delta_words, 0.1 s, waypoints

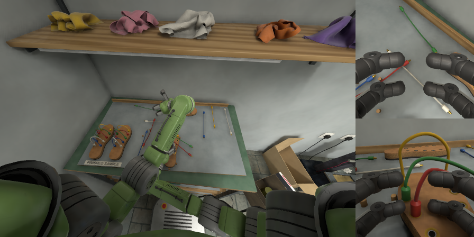R -64 666 355, 27 3 96, 96 -1 -27, 24, tips 18 -19 131, 18 21 129, -18 22 131, -18 -19 131. L -102 519 501, -51 64 57, 75 0 66, 21, tips 18 19 131, 18 -18 130, -18 -18 131, -18 18 130. Base. Camera 729, 0 78 62, 100 0 0

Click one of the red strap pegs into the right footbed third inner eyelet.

R near 3 tipaway 0 open 2t500500500i500502503m500500500r500499500 L right 1 near 1 tipaway 0 open 1i500499500m500499500r500501500 B500500500
